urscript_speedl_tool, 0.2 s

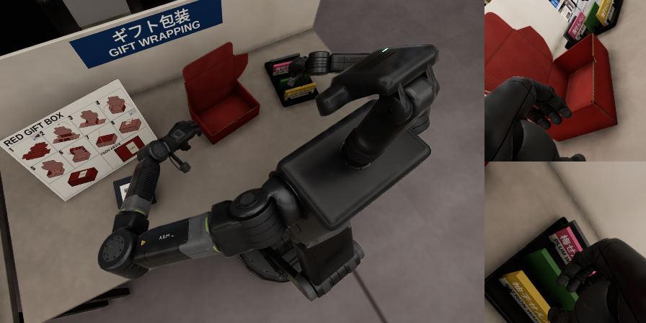R 239 908 748, 24 97 7, -53 7 84, 26, tips 15 26 124, 21 67 125, 4 68 125, -13 68 122, -28 70 109. L -177 913 471, 10 95 28, -54 29 -79, 45, tips 15 -17 124, 21 -77 125, 4 -77 125, -13 -78 122, -27 -79 109. Base. Camera 1818, 1 92 39, 100 -1 0

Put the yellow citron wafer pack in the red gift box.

speedl(in_tool([-0.093, -0.019, 0.015, 0.14, -0.03, 0.79]), a=5) # right
rq_move(186) # right
set_thumb([0.000, 0.000, 0.000]) # right
set_index([0.000, 0.000, 0.000]) # right
set_middle([0.000, 0.000, 0.000]) # right
set_ring([0.000, 0.000, 0.000]) # right
set_little([0.000, 0.000, 0.000]) # right
speedl(in_tool([0.000, 0.000, 0.000, 0.00, 0.00, 0.00]), a=5) # left
rq_move(134) # left
set_thumb([0.000, 0.000, 0.000]) # left
set_index([0.000, 0.000, 0.000]) # left
set_middle([0.000, 0.000, 0.000]) # left
set_ring([0.000, 0.000, 0.000]) # left
set_little([0.000, 0.000, 0.000]) # left
set_base([0.000, 0.000, 0.00])
